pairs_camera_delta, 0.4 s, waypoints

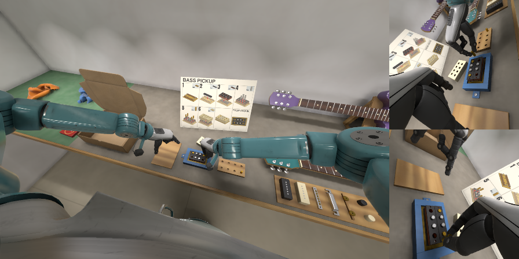R 57 122 626, 0 64 77, -50 -66 56, 0, tips 15 37 124, 16 56 125, 7 44 64. L -127 82 611, 0 64 77, -87 38 -31, 68, tips 15 10 124, 15 -103 125, 6 -43 74. Base. Head 16 50. Camera 1455, 0 -64 -77

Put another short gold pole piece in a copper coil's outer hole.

R: position x=-68 y=-3 z=+11 rotation rx=+0.2 ry=-0.1 rz=+0.0 thumb thumb_x=+1 thumb_y=+13 thumb_z=-5 index index_x=+2 index_y=-12 index_z=-5 middle middle_x=+0 middle_y=+1 middle_z=-2 | L: position x=+0 y=+0 z=+0 grip=+1 thumb thumb_x=+0 thumb_y=-1 thumb_z=+0 index index_x=+0 index_y=+0 index_z=+0 middle middle_x=+0 middle_y=+0 middle_z=+0 | head pan=-0.1 tilt=+0.0
